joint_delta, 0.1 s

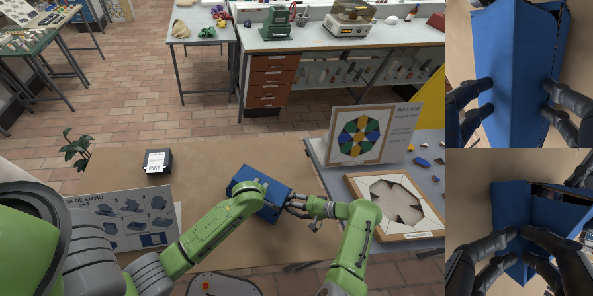R joints 25 -31 71 43 80 -109 -65, 455 -179 82, 24 67 -70, 22 67 71, 3, tips 18 -9 147, 18 9 147, -18 11 147, -18 -10 147. L joints -38 -35 64 72 15 -85 44, 453 -43 115, 48 -17 -86, -82 28 -51, 58, tips 18 35 147, 18 -39 147, -18 -39 147, -18 36 146. Torso joints 792. Base. Camera 103 17 832, 60 14 -78, 22 -97 0

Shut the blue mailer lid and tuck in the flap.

R495504495495492502503501t500500500i500501501m500487496r500500500 L503490483521481551457480t500497500i500512499m500516498r500500500 T499 B500500500
